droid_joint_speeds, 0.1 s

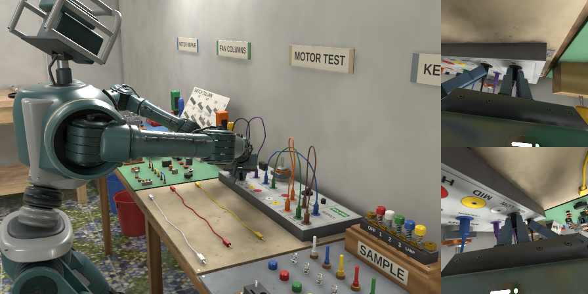R joints 82 4 -101 61 92 -31 -5, 599 134 57, 35 62 -71, -87 48 -1, 11. L joints 87 52 -109 100 47 -34 53, 594 214 58, 67 -24 -70, 35 94 0, 11. Torso joints 360. Base. Camera -62 -1224 572, 38 89 -26, 92 -40 -1

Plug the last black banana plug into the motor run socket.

[0.00, 0.00, 0.00, 0.00, 0.00, 0.01, 0.01, 1.00, 0.00, 0.00, 0.00, 0.00, -0.01, 0.00, 0.01, 1.00, 0.002, 0.000, 0.000, 0.00]
